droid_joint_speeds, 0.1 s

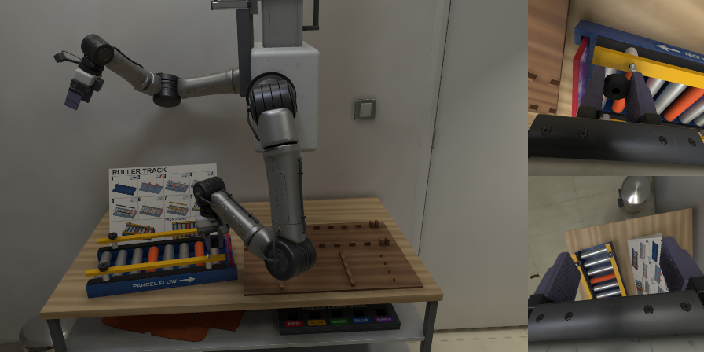R joints 77 18 -52 90 48 -107 52, 635 -90 540, 50 0 -87, 0 -100 0, 94. L joints -9 23 -41 132 12 -110 152, 222 126 134, -1 0 -100, 98 22 -1, 27. Torso joints 520. Base. Camera 95 1270 810, -2 -93 -37, -100 4 -3

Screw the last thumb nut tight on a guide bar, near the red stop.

[0.00, 0.00, 0.00, 0.00, 0.00, -0.01, 0.00, 0.00, 0.00, -0.07, 0.20, -0.05, 0.03, 0.01, 0.19, 0.75, -0.004, 0.000, 0.000, 0.00]
